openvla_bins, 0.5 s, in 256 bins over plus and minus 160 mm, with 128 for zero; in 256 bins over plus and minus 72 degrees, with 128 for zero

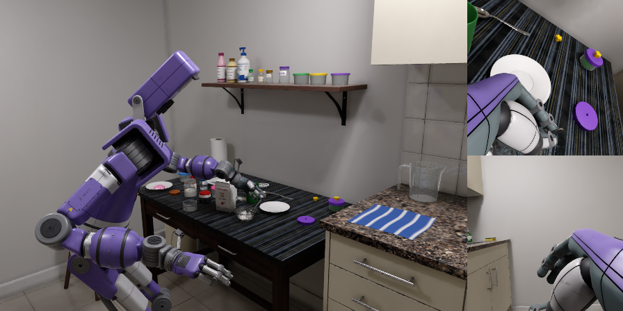R -25 334 1013, 83 55 10, 33 -34 -88, 35, tips 15 22 124, 24 72 125, 6 72 125, -10 40 66. L 132 195 1748, 63 61 -48, -45 -21 -87, 0, tips 17 -40 124, 24 -51 126, 8 -52 125, -10 -43 56. Base. Camera 710, -2 -97 -23

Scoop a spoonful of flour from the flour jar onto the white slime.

128 128 128 128 128 128 94 128 128 128 128 128 128 128 128 128 128 128 128 109 129 120 128 128 128 0 128 128 128 128 128 128 128 128 128 128 128 128 128 128 128
